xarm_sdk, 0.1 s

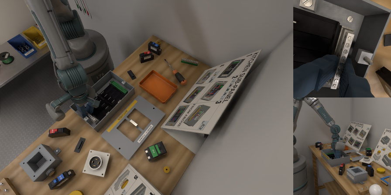R 396 -252 40, 1 -22 -98, 3 -97 22, 9. Base. Camera 781 -261 713, -30 34 -89, 76 65 -1
arm.set_servo_cartesian([396.2, -251.8, 39.7, 167.3, 0.1, 2.0])
arm.set_gripper_position(83)
base.move(0.0, 0.0, 0.0)

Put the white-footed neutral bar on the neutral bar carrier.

arm.set_servo_cartesian([396.8, -251.8, 40.4, 167.2, 0.2, 2.0])
arm.set_gripper_position(225)
base.move(0.1, -0.1, 0.0)
